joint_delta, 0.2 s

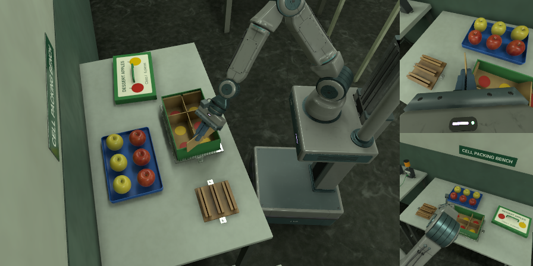R joints 31 39 54 121 34 -7 105, 587 204 155, 51 51 -70, 70 -71 0, 2. Torso joints 534. Base. Camera 554 883 1205, 2 -55 -83, -100 -4 0

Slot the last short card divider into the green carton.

R496484472499505461559498
